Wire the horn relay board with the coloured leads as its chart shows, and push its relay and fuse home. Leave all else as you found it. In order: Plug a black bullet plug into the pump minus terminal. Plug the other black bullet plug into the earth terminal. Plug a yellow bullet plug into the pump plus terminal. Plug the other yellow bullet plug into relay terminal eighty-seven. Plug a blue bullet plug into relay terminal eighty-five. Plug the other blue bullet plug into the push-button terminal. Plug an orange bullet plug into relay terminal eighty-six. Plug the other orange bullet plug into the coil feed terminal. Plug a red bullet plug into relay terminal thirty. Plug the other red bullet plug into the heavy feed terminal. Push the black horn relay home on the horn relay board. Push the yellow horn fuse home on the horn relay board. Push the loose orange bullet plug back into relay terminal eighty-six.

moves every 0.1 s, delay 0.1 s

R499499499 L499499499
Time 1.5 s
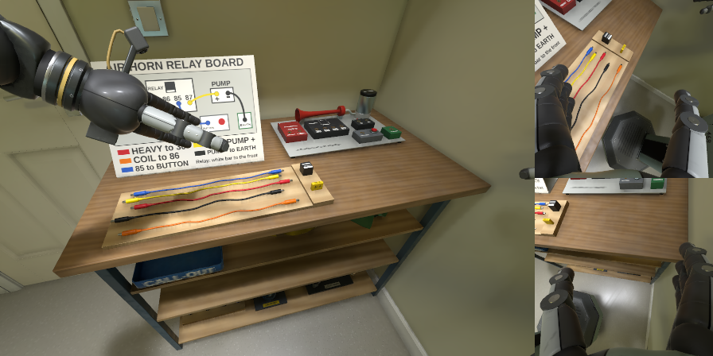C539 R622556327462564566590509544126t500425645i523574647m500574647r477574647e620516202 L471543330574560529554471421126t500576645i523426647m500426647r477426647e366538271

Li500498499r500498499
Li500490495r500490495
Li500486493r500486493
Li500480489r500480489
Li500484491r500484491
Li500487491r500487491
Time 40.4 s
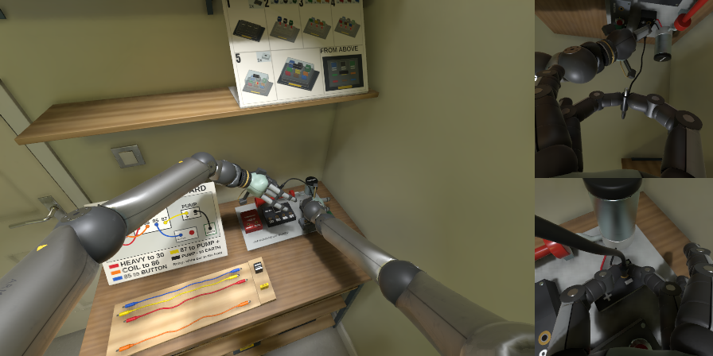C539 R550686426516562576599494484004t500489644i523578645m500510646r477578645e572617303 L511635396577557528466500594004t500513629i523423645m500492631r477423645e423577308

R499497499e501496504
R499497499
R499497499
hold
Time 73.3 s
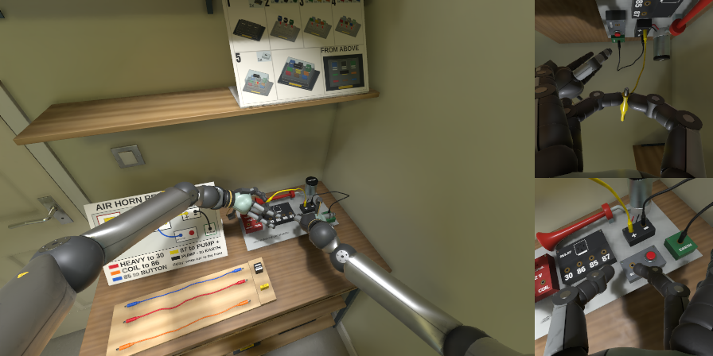C539 R537668388495560580599514495023t500479644i523601630m500520647r477600631e594627273 L500648389585543531472487595004t500513629i523412641m500492631r477422645e412589300

R484484470503485512500e522493477 L502527479509498493500
R475481476503485513500e516493486 L501523483508498494500
R470479481503485513500e510495494 L500516487506499496500
R468479483503485512500e507496498 L501508492504500498500
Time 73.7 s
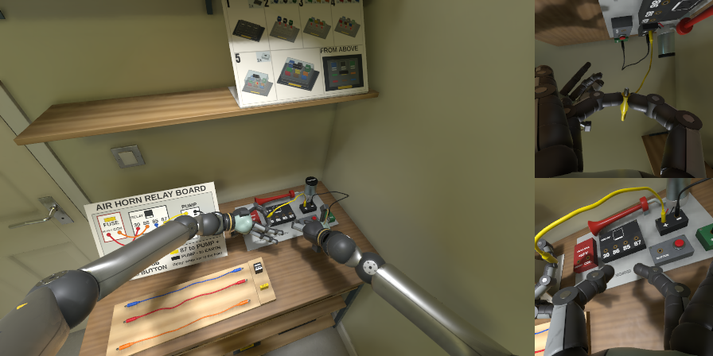C539 R530661377471554579594530515023t500479644i523602629m500520647r477602629e604624261 L501658382587532537468479593004t500513629i523412641m500492631r477422645e408602291

R467480483503485512500e504497501
R468484490503488511500e497501506 L500499498500500499500
R470491498502491508500e490505510
R476499507501494504500
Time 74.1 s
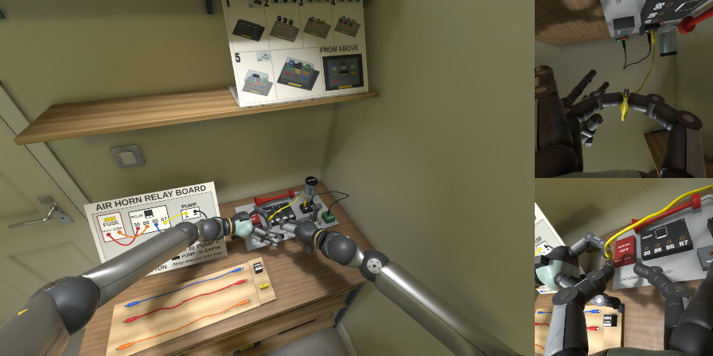C539 R516653372447543573583544535023t500479644i523602629m500520647r477602629e606623261 L502660381588529538468477592004t500513629i523412641m500492631r477422645e408604289

R484504511
R492503508
R497500502
hold
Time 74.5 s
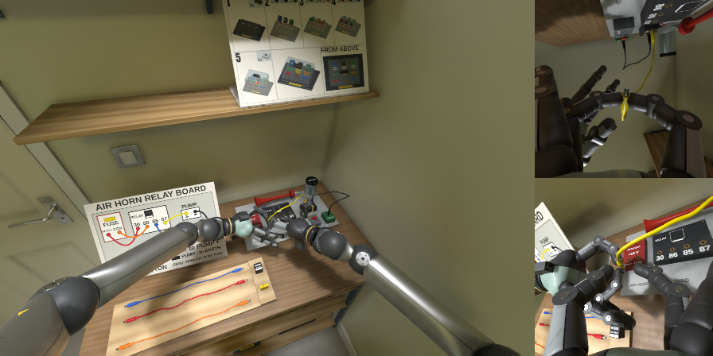C539 R508654375441540570579547539023t500479644i523602629m500520647r477602629e601625265 L502660380588529538468477592004t500513629i523412641m500492631r477422645e408604289

hold
hold
hold
R500500499 L500499500
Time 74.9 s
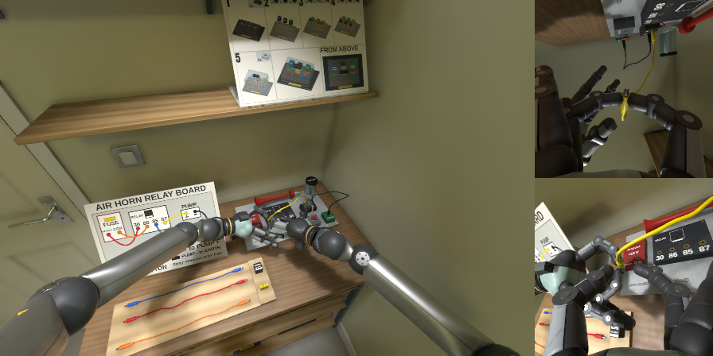C539 R508654375441540570579547539023t500479644i523602629m500520647r477602629e600625265 L502660380588529538468477592004t500513629i523412641m500492631r477422645e407604289

R500500500 L500499501
R500500499
L499499500
hold
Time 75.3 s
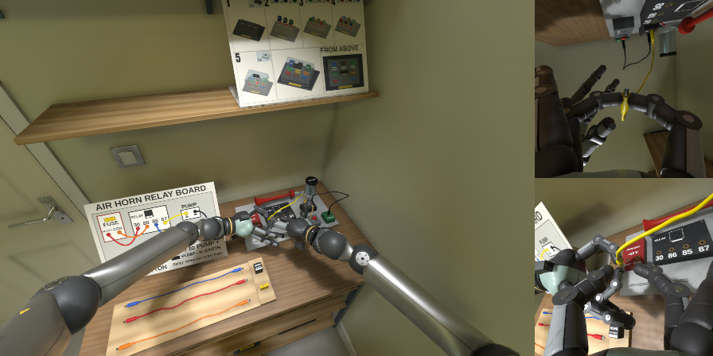C539 R508654376441540570579547539023t500479644i523602629m500520647r477602629e600625265 L502660381588529538468477592004t500513629i523412641m500492631r477422645e408604289

R499499499
R498500500
R493501504501501499500
R489502507502501498500
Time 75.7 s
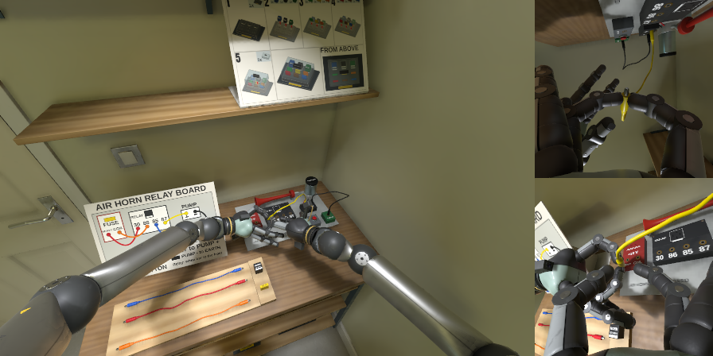C539 R508654376442540570579547539023t500479644i523602629m500520647r477602629e600625266 L502660381588529538468477592004t500513629i523412641m500492631r477422645e408604290

R488502507502501497500
R491502505501501497500
R495500502
L500499498
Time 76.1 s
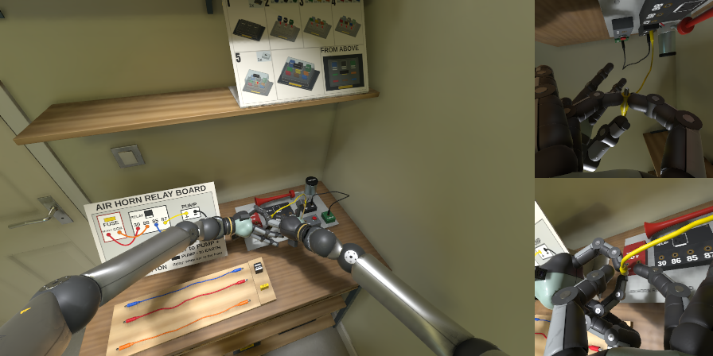C539 R504656379444541572581543539023t500479644i523602629m500520647r477602629e595627268 L502660381588529538468477592004t500513629i523412641m500492631r477422645e409604289

hold
hold
R499500499t500501500m500498500
R498500500500500499500t500504500m500495500
hold
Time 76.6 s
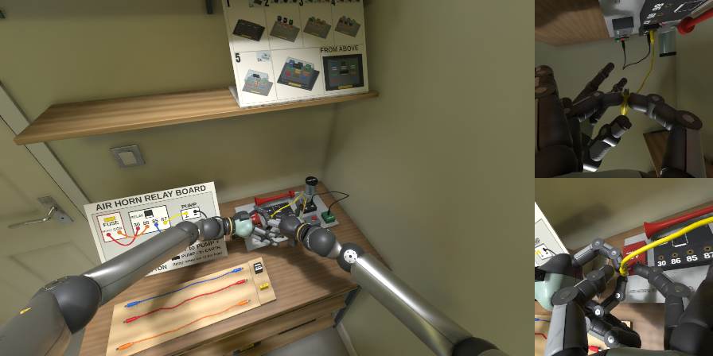C539 R504656379444541572582543539023t500479644i523602629m500520647r477602629e595628268 L502660381588529538468477592004t500513629i523412641m500492631r477422645e408604289

Rt500504500m500495500
Rt500504500m500495500
Rt500504500m500495500
Rt500504500m500495500
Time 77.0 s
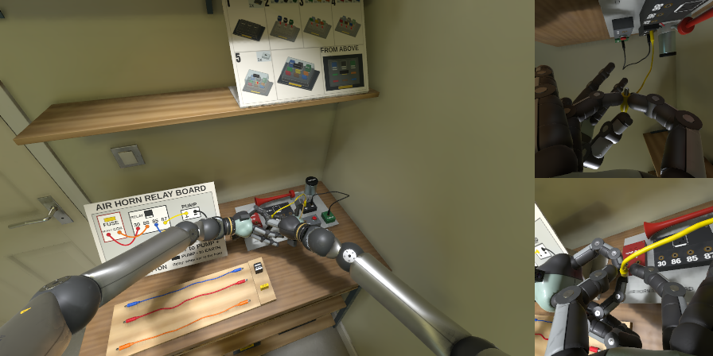C539 R503656379444542572582542539013t500483644i523602629m500514647r477602629e594628269 L502660381588529538468477592004t500513629i523412641m500492631r477422645e409604289

Rt500504501m500495500
Rt500501501m500500499
Rt500506497i500498502m500488494r500498501
Rt500514493i500494505m500477488r500494505
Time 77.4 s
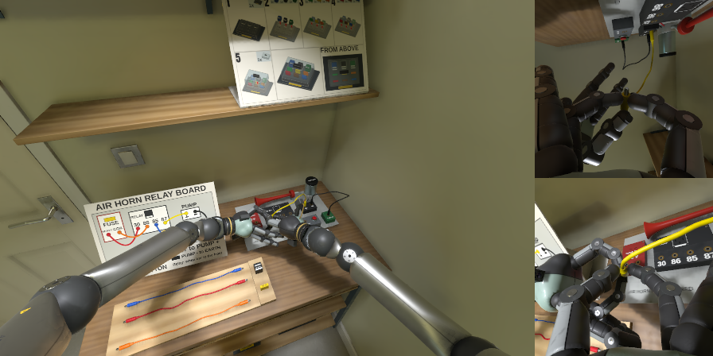C539 R503656379444542572582542539008t500486645i523602629m500512647r477602629e594628269 L502660381588529538468477592004t500513629i523412641m500492631r477422645e408604289

Rt500519489m500469482r500494505
Ri500494505m500470483r500494505
Rt500518491i500494505r500494505
Ri500493505r500493505
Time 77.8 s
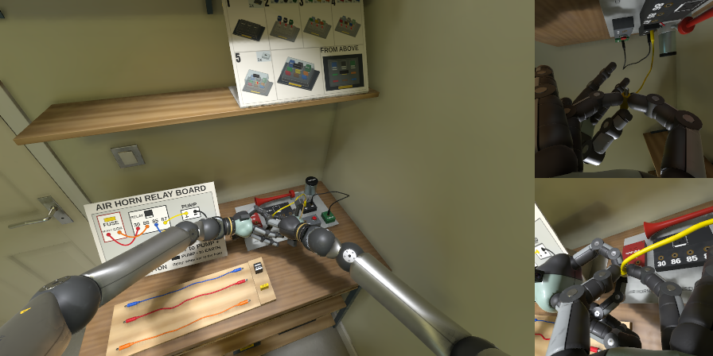C539 R503656380444542572582542539005t500488644i523597634m500510646r477596634e594628269 L502660381588529538468477592004t500513629i523412641m500492631r477422645e408604289

Ri500493505r500493504
Rr500493504
R500498498i500495503r500493504
Rr500493504
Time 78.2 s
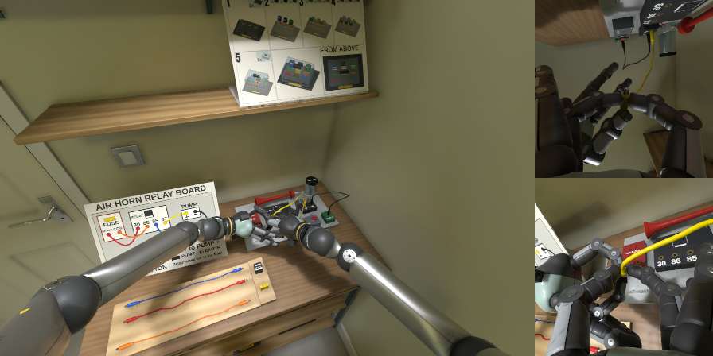C539 R503656380444542572582542539005t500488644i523590639m500510646r477588640e594628269 L502660381588529538468477592004t500513629i523412641m500492631r477422645e408604289

Rr500493504 Lm500508495
Ri500496502r500494503 Lt500495497m500509494
Lt500494496m500511493
Lt500493496m500512492
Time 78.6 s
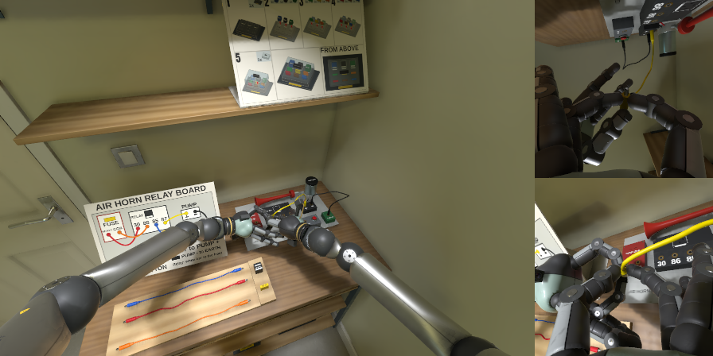C539 R503656379444542572582542539005t500488644i523586641m500510646r477581644e594628269 L502660381588529538468477592004t500513629i523412641m500492631r477422645e408604289

R500498498i500496502r500498501 Lt500496498m500506496
Lt500500501m500501500
Lt500501500m500499500
hold
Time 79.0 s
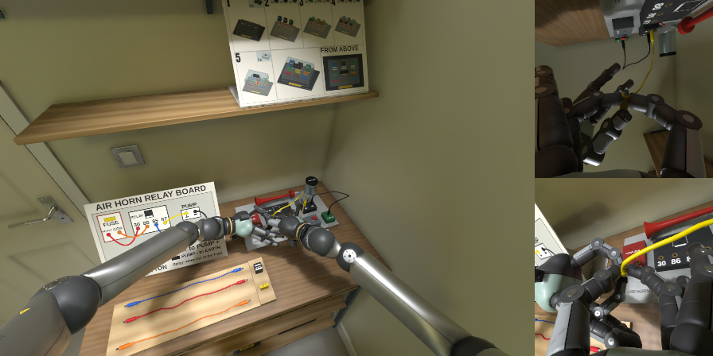C539 R503656379444542572582542539005t500488644i523581644m500510646r477578645e594628269 L502660381588529538468477592004t500513629i523412641m500491631r477422645e408604289

Lt500502500m500499500
Ri500498501 Lt500502500m500499499
Lt500506500i500499499m500495499r500498499
Lt500510500i500493495m500490499r500487493
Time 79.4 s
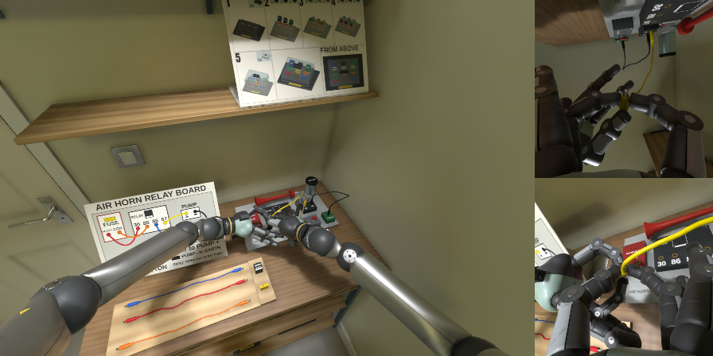C539 R503655379444542572582542539004t500488644i523580644m500510646r477578645e595628269 L502660381588529538468477592008t500515629i523412641m500489632r477422645e408604289

Lt500507500i500489492m500491499r500482489
Lt500503500i500489491m500495500r500481488
Lt500499500i500494495m500499500r500487491
Li500496497r500492493
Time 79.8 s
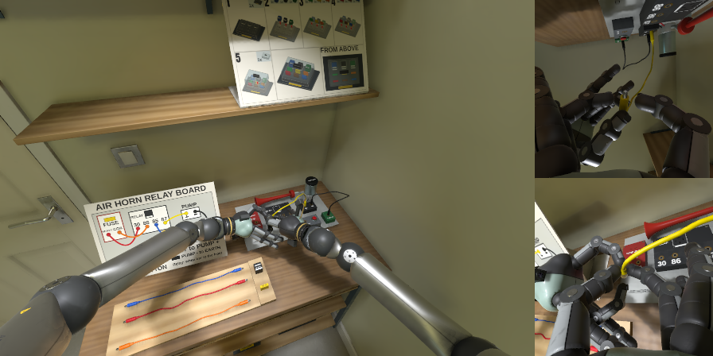C539 R503655379444542572582542539004t500488643i523579645m500510646r477578645e595628269 L502660381588529538468477592023t500522629i523404635m500481631r477410638e408604289

L494497496i500497498
L486494492i500496497r500498498
L477492489500500501500i500496497r500496496
L472492486r500496496
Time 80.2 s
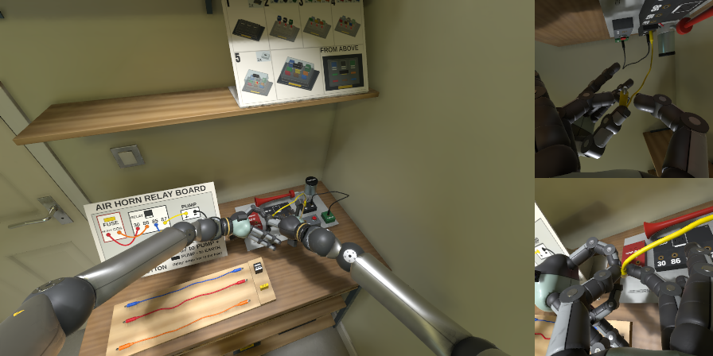C539 R503655379444542572582542539004t500488643i523579645m500510646r477578645e594627269 L500660380588529538468477592022t500521629i523401632m500481631r477402633e405604288

R501500500500501498500 L466495482498500503500
R506503504499502495500 L461500478495499507500
R513507510498504492500 L456503476493499510500i500498498
R519511514497506488500 L455505474493500511500
